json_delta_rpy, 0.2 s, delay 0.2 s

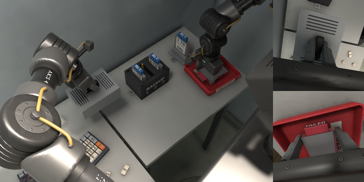R 399 -346 26, -1 -4 -100, 97 -25 0, 76. L 582 79 231, -5 -34 -94, -99 15 0, 15. Camera 102 324 968, 40 -37 -84, -72 -69 -5

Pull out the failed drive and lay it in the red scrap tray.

{"right": {"position": {"x": -0.4, "y": 0.2, "z": -0.6}, "grip": 0.65}, "left": {"position": {"x": 0.0, "y": 0.1, "z": 0.0}, "grip": 0.00}}
